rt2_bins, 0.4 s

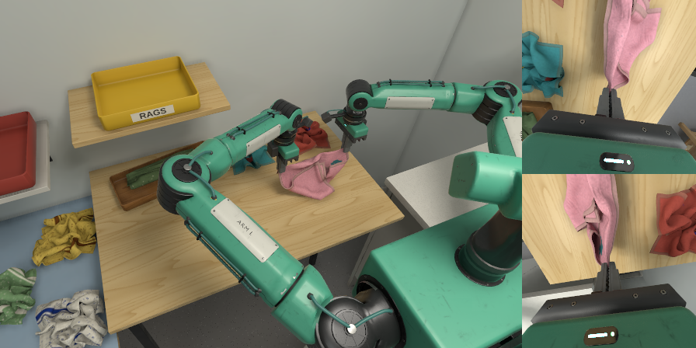R 603 -126 126, 0 0 -100, 100 0 0, 2. L 601 112 126, 0 1 -100, -100 -7 0, 2. Base. Camera -59 458 921, 62 -26 -74, -38 -92 1

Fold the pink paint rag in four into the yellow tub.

0 134 128 175 128 128 128 255 135 129 176 128 128 123 255 128 128 128
